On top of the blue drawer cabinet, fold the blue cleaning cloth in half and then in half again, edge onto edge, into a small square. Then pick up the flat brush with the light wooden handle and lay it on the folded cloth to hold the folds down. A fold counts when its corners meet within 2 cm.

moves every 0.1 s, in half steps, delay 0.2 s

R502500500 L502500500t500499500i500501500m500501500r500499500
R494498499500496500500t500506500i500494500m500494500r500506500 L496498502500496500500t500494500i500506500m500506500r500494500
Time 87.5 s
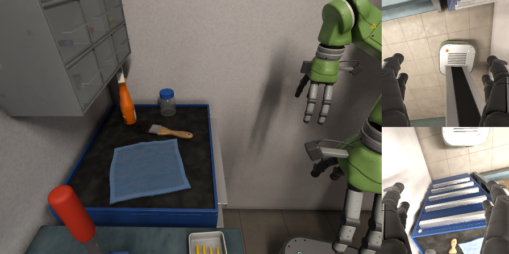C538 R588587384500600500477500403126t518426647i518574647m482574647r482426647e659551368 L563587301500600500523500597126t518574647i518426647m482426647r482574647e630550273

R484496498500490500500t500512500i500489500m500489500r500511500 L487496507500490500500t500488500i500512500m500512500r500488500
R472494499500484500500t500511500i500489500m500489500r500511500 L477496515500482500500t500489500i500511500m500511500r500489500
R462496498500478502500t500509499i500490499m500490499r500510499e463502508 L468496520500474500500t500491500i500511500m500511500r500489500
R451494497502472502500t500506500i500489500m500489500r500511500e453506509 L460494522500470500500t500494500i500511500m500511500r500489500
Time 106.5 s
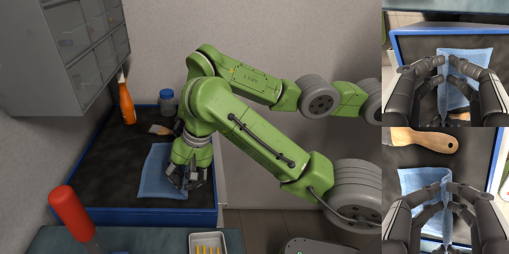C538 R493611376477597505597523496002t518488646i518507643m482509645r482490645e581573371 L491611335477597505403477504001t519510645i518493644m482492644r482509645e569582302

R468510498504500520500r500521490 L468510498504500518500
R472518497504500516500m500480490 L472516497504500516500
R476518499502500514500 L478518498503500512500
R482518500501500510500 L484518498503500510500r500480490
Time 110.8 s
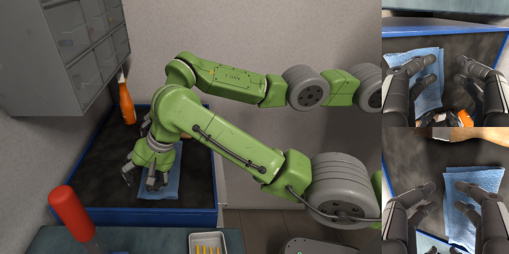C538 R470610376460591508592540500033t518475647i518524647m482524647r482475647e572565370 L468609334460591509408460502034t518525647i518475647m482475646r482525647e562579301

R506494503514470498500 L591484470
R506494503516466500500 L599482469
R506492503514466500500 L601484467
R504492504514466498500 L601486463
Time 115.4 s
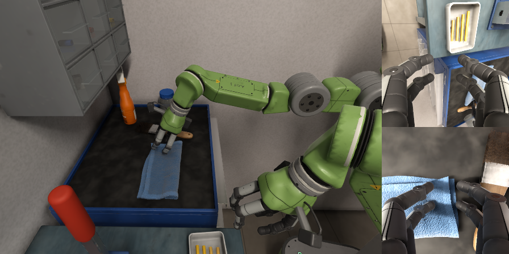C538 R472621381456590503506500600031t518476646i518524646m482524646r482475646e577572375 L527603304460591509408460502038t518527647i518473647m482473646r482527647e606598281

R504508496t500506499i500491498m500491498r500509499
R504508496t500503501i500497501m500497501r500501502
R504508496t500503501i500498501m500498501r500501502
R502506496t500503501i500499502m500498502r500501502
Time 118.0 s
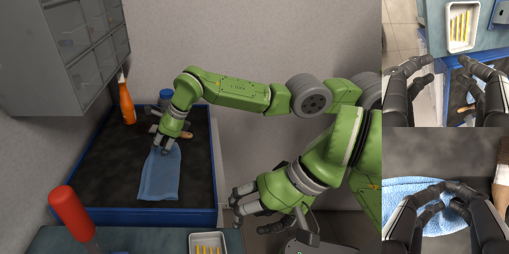C538 R472617374456590503505499600000t518496647i518506648m482513648r482492646e576570370 L527604305460591509408460502038t518527647i518473647m482473646r482527647e606598281

R498470448506500499500
R498476446506502499500
R498484446
R500490448504500500500
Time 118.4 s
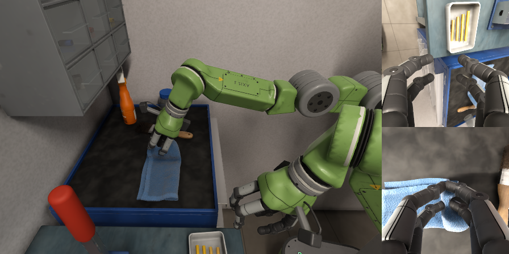C538 R471610363456590506506496600000t518496647i518506648m482513648r482493646e575565364 L527603304460591509408460502038t518527647i518473647m482473646r482527647e606598281

R501498450506500499500
R501504452
R499516456504500500500
R500522464
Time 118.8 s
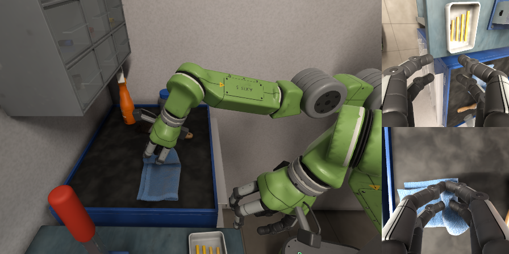C538 R470609352457590509506493600000t518496647i518506648m482513648r482493646e573562357 L527603304460591509408460502038t518527647i518473647m482473646r482527647e606598281

R501522472504500500500
R502518480
R503510488
hold
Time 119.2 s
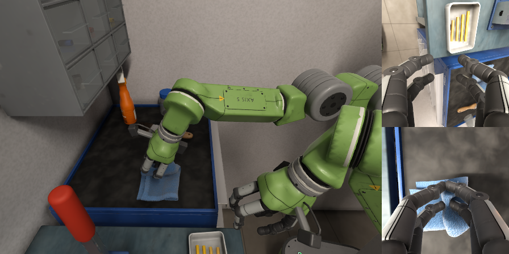C538 R470613345458590512506490599000t518496647i518506648m482513648r482493646e572560353 L527603304460591509408460502038t518527647i518473647m482473646r482527647e606598281

hold
hold
hold
hold
R504498504
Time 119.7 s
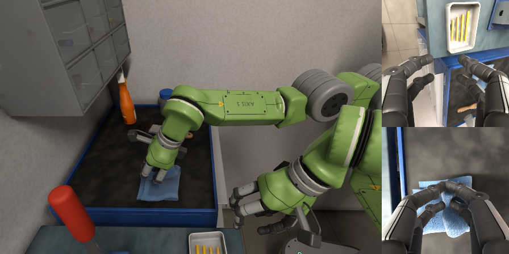C538 R469614344458590512506490599000t518496647i518506648m482513648r482493646e572560353 L527603304460591509408460502038t518527647i518473647m482473646r482527647e606598281

hold
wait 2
R506484513 L498500504496506500500t500498499i500503499m500502499r500497499
R507470525498500502500 L493500509494514501500t500494498i500508498m500508498r500492498
R508466537496500502500 L487498513490520503500t500499500i500502500m500501500r500498500
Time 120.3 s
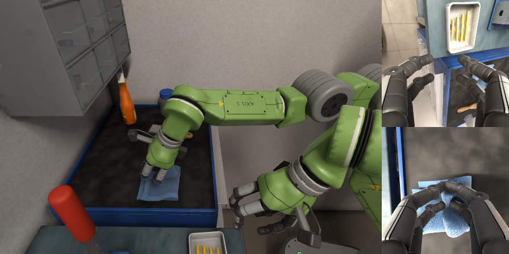C538 R470614344458590512506490599000t518496647i518506648m482513648r482493646e572561353 L527604304460591509408460503038t518527647i518473647m482473646r482527647e606598281

R509472547494500501500 L484500518488524503500t500496499i500506499m500506499r500494499
R506480558494500501500 L480500520486526504500t500502501i500497501m500497501r500503501
R507490562494498501500 L478500521484530504500
R507504562494498501500 L478500522482532504500
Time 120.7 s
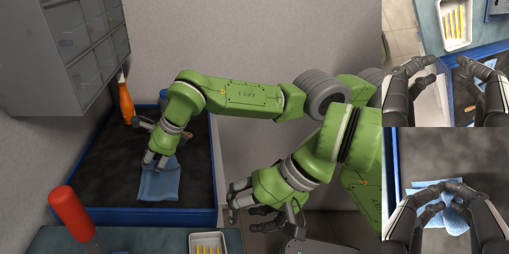C538 R470608352456590509506493600000t518496647i518506648m482513648r482493646e574563359 L524604307461592508411460519028t518523646i518479646m482478645r482521646e603597283

R507512560 L478500522482532504500
R508520555496500500500 L478500521485530506500
R508524551494500503500 L478500521485530506500
R507528546 L478500521484532504500
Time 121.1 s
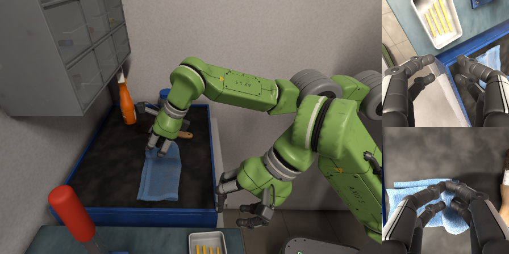C538 R471610366456590505505497600000t518496647i518506648m482513648r482493646e575567366 L518604312460591506420462547034t518525646i518475646m482475646r482525647e599595286

R504528538 L478500521484532504500
R503526530 L478500521484530504500
R504522522 L476500519485530506500
R505514511 L476500519485532506500
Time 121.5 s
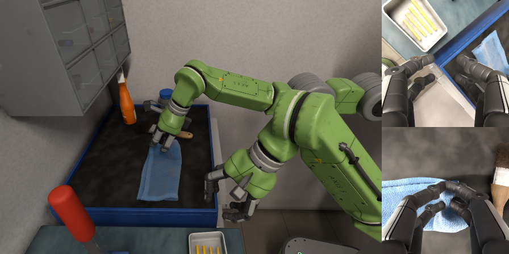C538 R472615374455589503505499600000t518496647i518506648m482513648r482493646e577571371 L513605316459591504432466565034t518525646i518475646m482475646r482525647e596593288

L478502519484532504500
L478500517484532504500
L474502517484530504500
Re496498500 L458504523485530506500e475480515
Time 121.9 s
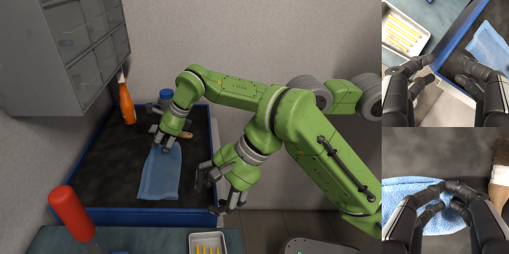C538 R472618376455589503505499600000t518496647i518506648m482513648r482493646e577572372 L508605320458591503450474583034t518525646i518475646m482475646r482525647e592591291

L443508530485532506500e460480520
Re494490501 L427510532484532504500
L417514531484532504500
L411512530485530506500
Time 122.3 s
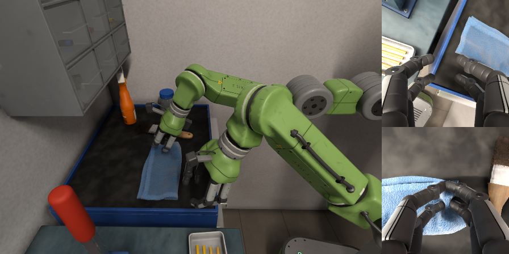C538 R472618376455589503505499600000t518496647i518506648m482513648r482493646e577573372 L497607325456590502471483594034t518525646i518475646m482475646r482525647e584587295

L416512527487530506500
L426510524489526505500
L438508521490522505500
L454506517492518505500
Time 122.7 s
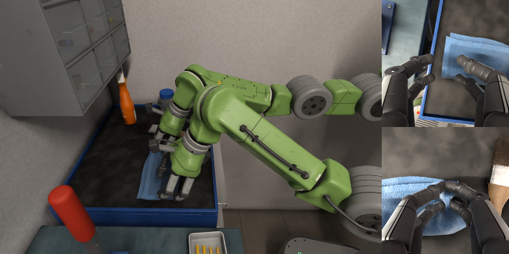C538 R472618376455589503505499600000t518496647i518506648m482513648r482493646e577572372 L479610332455589502493494600034t518525646i518475646m482475646r482525647e572580300

L469502511494512505500
L486502504
L498498500500502502500
hold
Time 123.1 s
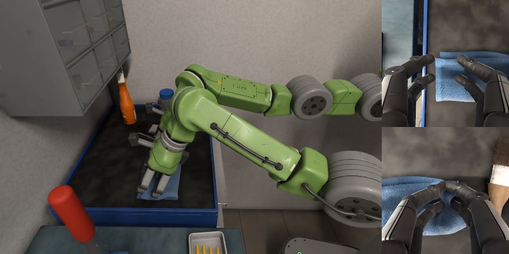C538 R472618376455589503505499600000t518496647i518506648m482513648r482493646e577572372 L469611335453588502504500600034t518525646i518475646m482475646r482525647e567576302

hold
hold
hold
hold
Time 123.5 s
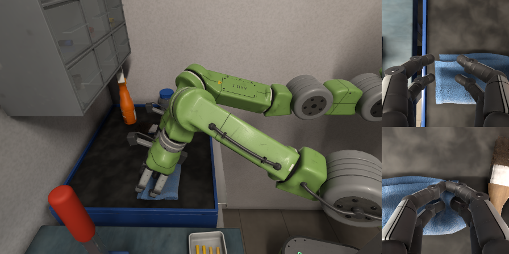C538 R472618376455589503505499600000t518496647i518506648m482513648r482493646e577572372 L469611335453588502505500600034t518525646i518475646m482475646r482525647e567576302

R502498498
hold
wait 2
L502514496
L501528494
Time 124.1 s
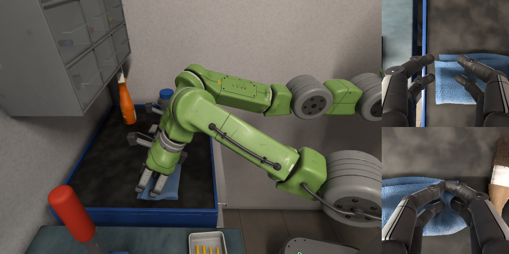C538 R472618376455589503505499600000t518496647i518506648m482513648r482493646e577572372 L469611335453588502505500600034t518525646i518475646m482475646r482525647e567576302

L501532492
L501526494
L502524496
L504520498
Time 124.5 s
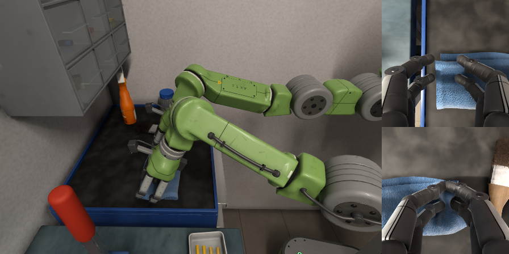C538 R472618376455589503505499600000t518496647i518506648m482513648r482493646e577572372 L469617334453588502505500600034t518525646i518475646m482475646r482525647e567579301

L504512500
Lt500498500i500502500m500502500r500498500
L502500504i500503499m500503499r500496499
L503500506t500493498i500510497m500510497r500489497
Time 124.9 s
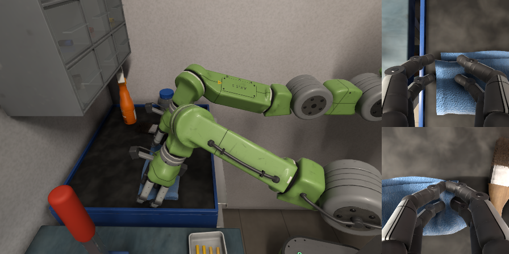C538 R472618376455589503505499600000t518496647i518506648m482513648r482493646e577572372 L469620334453588502505500600033t518525646i518475646m482475646r482525646e568581301

L503500506t500496500i500504500m500503500r500496500
L503498506t500496500i500502501m500502501r500498501
L503498506t500498501i500501502m500501502r500498502
L503500506t500496501i500503501m500503501r500497501
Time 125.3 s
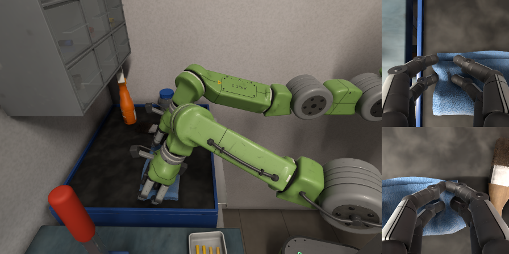C538 R472618376455589503505499600000t518496647i518506648m482513648r482493646e577572372 L469620335453588502505500600022t518519646i518481646m482480646r482518646e568580302

L503500506t500496500i500504500m500504500r500496500
L503500508t500495500i500505500m500505500r500496500
L503500508t500495500i500505500m500505500r500496500
L503500506t500495500i500505500m500505500r500497501
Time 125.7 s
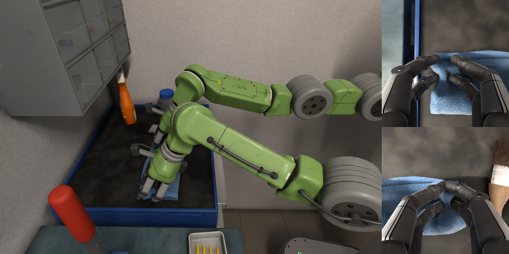C538 R472618376455589503505499600000t518496647i518506648m482513648r482493646e577572372 L469620337453588502505500600014t518514646i518484647m482484646r482514646e567580302

L503498506t500495500i500505500m500505500r500497501
L503498506t500495500i500505500m500505500r500496501
Lt500495500i500505500m500506500r500496500
Lt500495500i500505500m500507499r500495500
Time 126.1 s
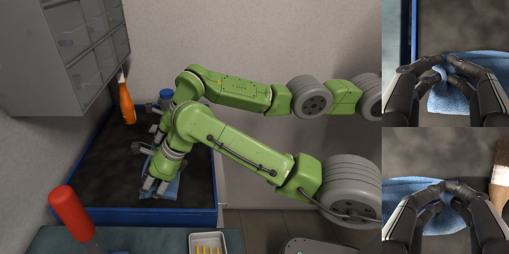C538 R472618376455589503505499600000t518496647i518506648m482513648r482493646e577572372 L469620338453588502505500600001t518508647i518490647m482487647r482509647e567580303

L502500500t500495500i500506500m500508499r500495500
Lt500494499i500506499m500504498r500494499
Lt500495499i500508499m500504498r500499499
Lt500493497i500511495m500513495r500491496
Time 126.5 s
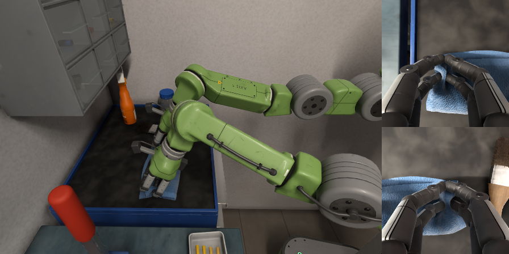C538 R472618376455589503505499600000t518496647i518506648m482513648r482493646e577572372 L469620338453588502505500600000t518504648i518492649m482487648r482507647e567579303

Lt500487493i500519490m500522490r500482491
Lt500481489i500527484m500530485r500474486
Lt500481489i500528483m500530484r500473485
Lm500530484
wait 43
L498490498
L494480501
L488482503500504500500
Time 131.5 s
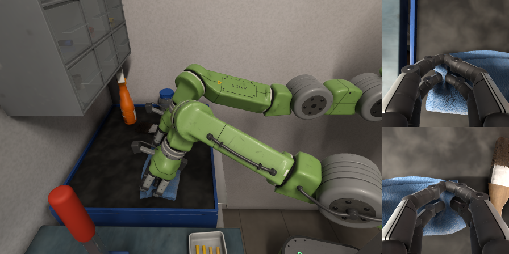C538 R472618376455589503505499600000t518496647i518506648m482513648r482493646e577572372 L469620338453588502505500600000t518503647i518493648m482489648r482507647e567579303

L489490505500508500500
L490500505
L494506503500504502500
L498508502
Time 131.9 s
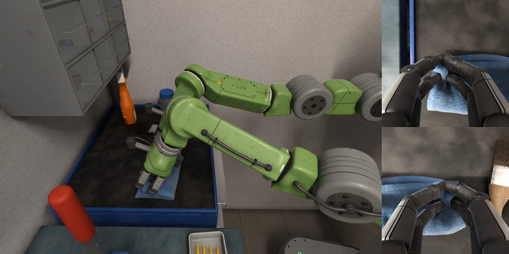C538 R472618376455589503505499600000t518496647i518506648m482513648r482493646e577572372 L466618339453588504508500600000t518503647i518493648m482489648r482507647e565576304

L500500500500502500500
hold
hold
hold
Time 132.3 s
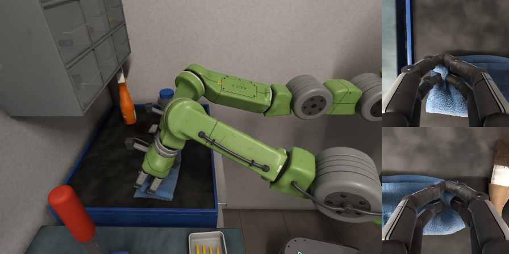C538 R472618376455589503505499600000t518496647i518506648m482513648r482493646e577572372 L466619340453588504509500600000t518503647i518493648m482489648r482507647e564576304

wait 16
L508488501501500508500
L510478503500500514500
L513470505500500520500
L511466505500500522500
L504476504500500518500
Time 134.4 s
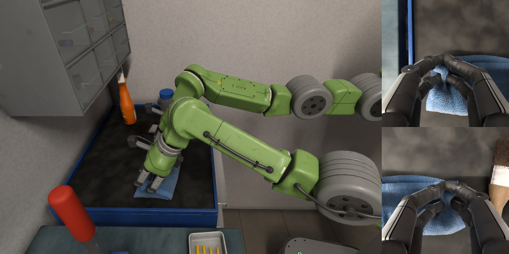C538 R472618376455589503505499600000t518496647i518506648m482513648r482493646e577572372 L466616340448585505509500600000t518503647i518493648m482489648r482507647e568580304

L494488503501500510500
L488506499500500498500
L485518496499500488500
L489526495500500482500
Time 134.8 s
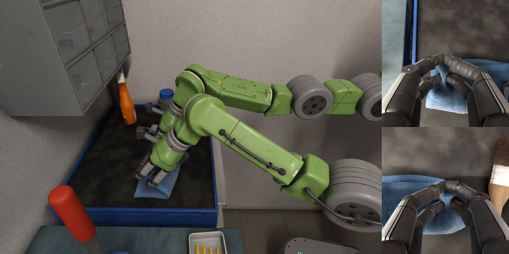C538 R472618376455589503505499600000t518496647i518506648m482513648r482493646e577572372 L466612341439579505509501600000t518503647i518493648m482489648r482507647e570582304

L495524494500500482500
L498520496500500484500
L500516496499500488500i500527484
L501508494499500492500t500489493i500520489m500522489r500481490
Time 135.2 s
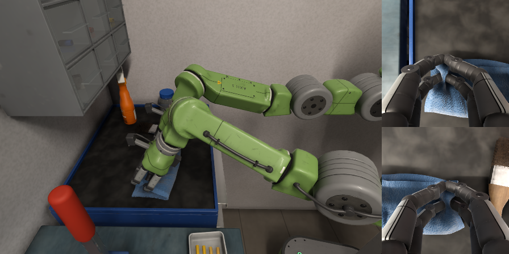C538 R472618376455589503505499600000t518496647i518506648m482513648r482493646e577572372 L464618340449586504509500600000t518503647i518493648m482489648r482507647e564576304

L503502494t500501497i500504495m500508495r500496496
L503498492t500510500i500493499m500498499r500506500
L503498492t500503500i500498500m500503499r500501500
L503498492t500506501i500494501m500498500r500505501
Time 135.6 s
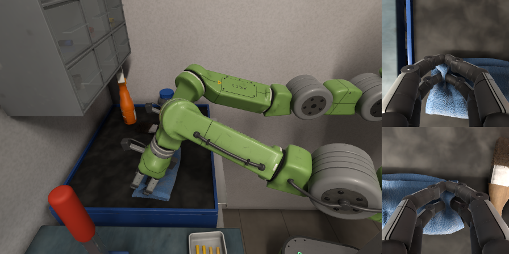C538 R472618376455589503505499600000t518496647i518506648m482513648r482493646e577572372 L463620339454589504509500600000t518506646i518493646m482489647r482508646e563574304

L503498492
L501498490t500509500i500491500m500491499r500510500
L501498490t500502500i500498500m500498500r500502500
L503498492t500505500i500494500m500494500r500505500
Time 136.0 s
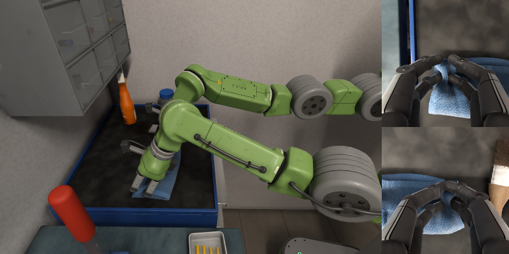C538 R472618376455589503505499600000t518496647i518506648m482513648r482493646e577572372 L463619338454588504509500600009t518513647i518487647m482487647r482514647e563575303

L503496494i500497500m500498500r500502500
L504486496t500508500i500492500m500492500r500507500
L504476498t500507500i500492500m500493500r500507500
L504470500i500494500
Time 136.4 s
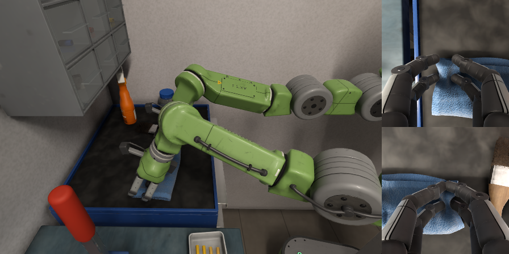C538 R472618376455589503505499600000t518496647i518506648m482513648r482493646e577572372 L463619336454588504509500600021t518519647i518482647m482481647r482519647e563575302

L502468500
L502470500t500501500
L502476498
hold
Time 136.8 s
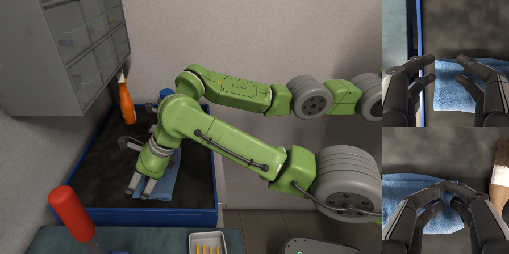C538 R472618376455589503505499600000t518496647i518506648m482513648r482493646e577572372 L463613336454588504509500600034t518525647i518475647m482475647r482525647e562572303

L504496500
hold
hold
hold
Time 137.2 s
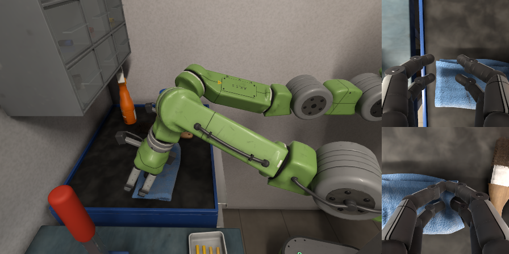C538 R472618376455589503505499600000t518496647i518506648m482513648r482493646e577572372 L463611336454588504509500600035t518525647i518475647m482475647r482526647e562572303

hold
L517490494t500502500i500498500m500498500r500501500
R504496498 L535484486
R503482492 L552476480t500501500
R502464482 L564472475
R499456472 L573466472
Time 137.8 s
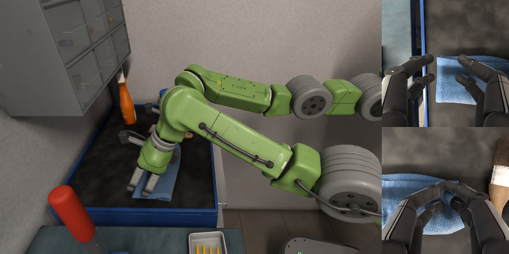C538 R472618376455589503505499600000t518496647i518506648m482513648r482493646e577572371 L468609334453588504509500600038t518527647i518473647m482473647r482526647e567575301

R498458462500502500500 L581464467
R495464452504504502500 L585462467
R494472442506504503500 L587464466
R495482440506504503500 L589470466
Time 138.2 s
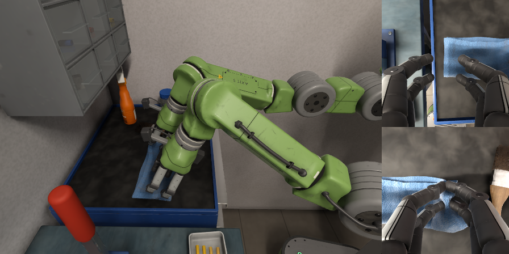C538 R471609369455589504506498600000t518496647i518506648m482513648r482493646e575567367 L483602328453588505509500600038t518527647i518473647m482473647r482527647e578581296

R495490440504504504500 L589476464
R494498442504504504500 L589484466
R494504446506504503500 L587492466
R497512454504504504500 L577498471
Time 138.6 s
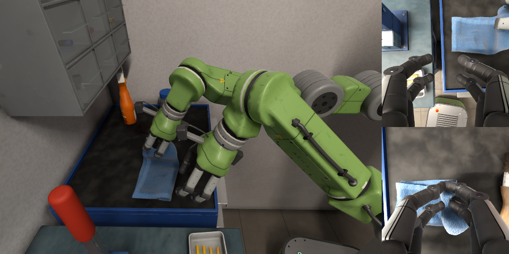C538 R469606357453588509509494599000t518496647i518506648m482513648r482493646e574564359 L501596321453588505509500600038t518527647i518473647m482473647r482527647e592584290

R498520460504504504500 L566500475
R498524468502504502500 L548500483
R500522478502504502500 L535500488
R501512488 L520500496
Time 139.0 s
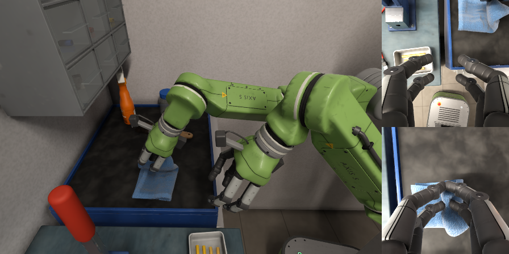C538 R468610347452587514512491599000t518496647i518506648m482513649r482493646e573563354 L516596315453588505509500600038t518527647i518473647m482473647r482527647e603587286

R502504498
L502498502500500500500
hold
hold
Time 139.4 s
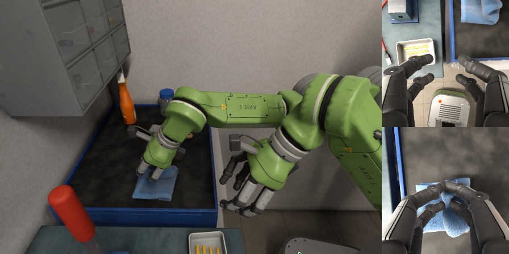C538 R467612345452586515513490599000t518496647i518506648m482513649r482493646e573563352 L519596314453588504509500600038t518527647i518473647m482473647r482527647e604587285

hold
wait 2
R504496502 L504500502
hold
hold
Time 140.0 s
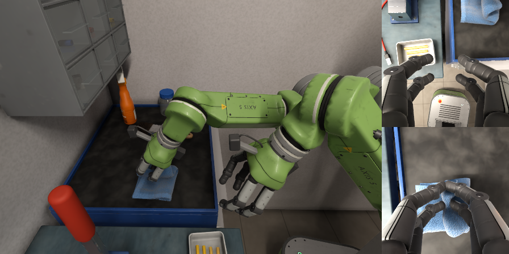C538 R467612345452586515513490599000t518496647i518506648m482513649r482493646e573563352 L519596314453588505509500600038t518527647i518473647m482473647r482527647e604587285

hold
R506500495502498500500
R507500491
R507500491
R506498497500500502500i500473484r500523488
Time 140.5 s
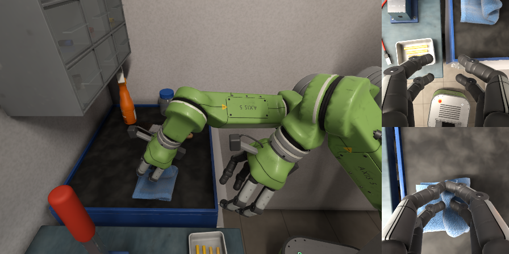C538 R467612344452586515512489599000t518496647i518506648m482513649r482493646e573563352 L519596314453588505509500600038t518527647i518473647m482473647r482527647e604587285

Rt500511493i500482489m500478488r500515492
Rt500496498i500500496m500494495r500500498 L502498502
Rt500486500i500513499m500505498r500489501
Rt500486500i500514500m500507498r500487501
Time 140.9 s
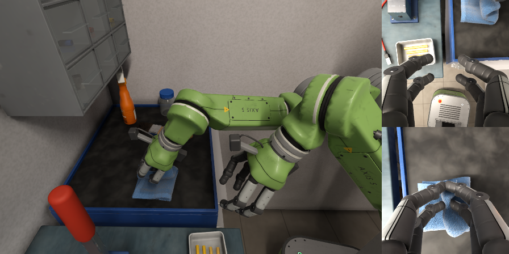C538 R468612344451586515512489599000t518494646i518506646m482513648r482492645e574564352 L519596314453588505509500600038t518527647i518473647m482473647r482527647e604587285

Rt500490501m500508499r500488501
Rm500505500r500494500
Rm500501500r500499500
R502498500
